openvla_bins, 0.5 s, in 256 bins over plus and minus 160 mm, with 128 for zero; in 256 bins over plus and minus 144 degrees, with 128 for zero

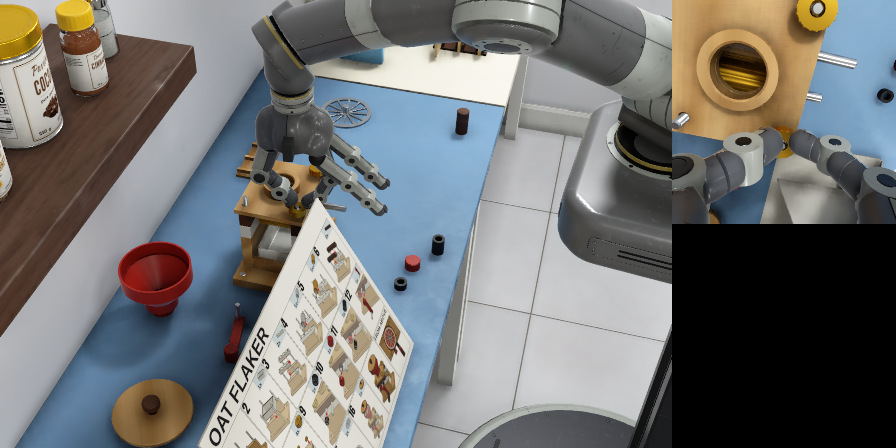R -57 -42 1418, 2 73 68, 99 6 -10, 4, tips 0 -13 171, 30 125 156, 0 14 175, -30 126 156. Base. Camera 1098, -1 -74 -67

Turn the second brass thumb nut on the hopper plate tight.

128 120 121 128 128 128 33 128 115 132 128 127 129 128 147 135 128 128 128 128 128 128
